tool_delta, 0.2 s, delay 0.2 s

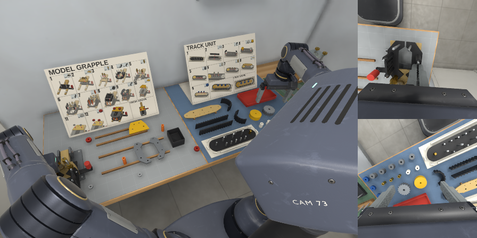R 426 588 676, 0 100 0, -100 0 -6, 110. L -402 658 309, 0 100 0, -92 0 -39, 3. Base. Camera 749, 3 73 68, 100 -4 0

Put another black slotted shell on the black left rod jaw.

R500500500 L500500502500500500511 B500500500
